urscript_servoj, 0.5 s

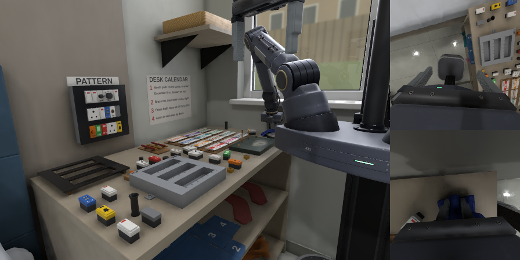R joints 116 39 -18 102 53 18 -12, -251 -526 802, -24 -8 -97, -32 95 0, 26. L joints -42 36 -5 73 -13 84 41, 444 -35 1147, 0 0 -100, 0 -100 0, 110. Torso joints 551. Base. Camera 777 249 1093, -53 -82 -21, -84 54 -3
servoj([2.0190, 0.6889, -0.3180, 1.7820, 0.9327, 0.3179, -0.2009]) # right
rq_move(194) # right
servoj([-0.7395, 0.6339, -0.0923, 1.2681, -0.2214, 1.4645, 0.7075]) # left
rq_move(0) # left
set_torso([0.551])
set_base([0.000, 0.000, 0.0000])

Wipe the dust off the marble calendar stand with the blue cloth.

servoj([2.0204, 0.6951, -0.3160, 1.7776, 0.9342, 0.3155, -0.2017]) # right
rq_move(218) # right
set_base([0.000, 0.000, 0.0003])
